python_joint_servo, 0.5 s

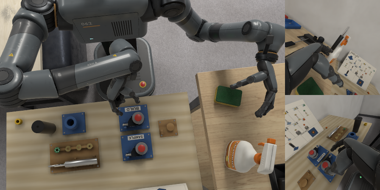R joints 107 37 -85 125 -109 98 15, 398 33 155, 52 43 -74, 37 -89 -25, 41, tips 17 7 123, 27 85 125, 6 43 75, -13 40 67. L joints -2 28 54 135 78 -82 60, 444 426 286, 53 -79 -33, -83 -55 0, 96, tips 17 13 122, 29 -106 124, 6 -107 125, -18 -107 121. Torso joints 546. Camera 539 76 1013, -20 2 -98, 12 99 0
right.servo_j([1.876, 0.650, -1.477, 2.184, -1.903, 1.710, 0.260])
right.gripper.move(0.041)
right.move_thumb(0.017, 0.007, 0.123)
right.move_index(0.027, 0.085, 0.125)
right.move_middle(0.006, 0.043, 0.075)
right.move_ring(-0.013, 0.040, 0.067)
left.servo_j([-0.039, 0.490, 0.943, 2.353, 1.359, -1.439, 1.047])
left.gripper.move(0.096)
left.move_thumb(0.017, 0.013, 0.122)
left.move_index(0.029, -0.106, 0.124)
left.move_middle(0.006, -0.107, 0.125)
left.move_ring(-0.018, -0.107, 0.121)
torso.move(0.546)

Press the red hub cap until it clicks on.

right.servo_j([1.883, 0.661, -1.467, 2.201, -1.889, 1.720, 0.263])
right.move_thumb(0.017, 0.008, 0.124)
right.move_ring(-0.013, 0.040, 0.066)
